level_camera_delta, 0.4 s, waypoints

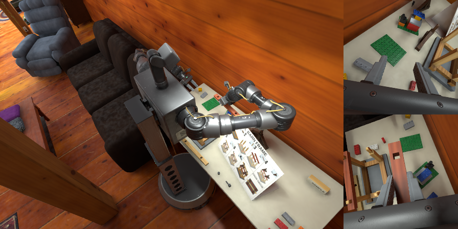R 144 1037 893, -29 81 51, 87 0 50, 25. L -33 1185 1200, 63 58 -52, -52 -19 -83, 54. Base. Camera 2105, -15 77 62, 98 19 0

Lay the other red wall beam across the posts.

R354568534500491500475 L500500500
